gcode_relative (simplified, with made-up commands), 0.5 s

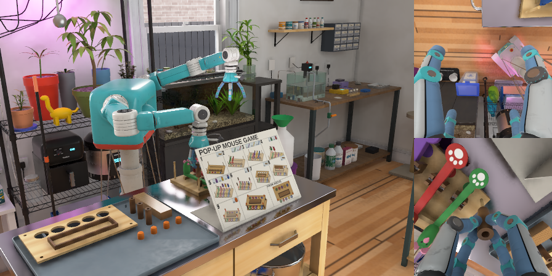R 434 -453 1047, -2 -7 -100, -68 -73 6, 16, tips 0 -11 123, 14 0 123, 0 19 124, -14 0 123. L 542 94 1226, 0 0 -100, 0 -100 0, 126, tips 0 73 123, 73 0 123, 0 -73 123, -73 0 123. Base. Camera 627 -1955 1625, -10 95 -29, 99 10 -2

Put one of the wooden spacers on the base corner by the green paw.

T1 G91 G1 X-0.6 Y-0.5 Z-49.9 A0.0 B0.0 C0.0 S1.4
T1 M100 (thumb) 0.0 -0.3 0.9
T1 M100 (ring) 0.9 0.0 -0.7
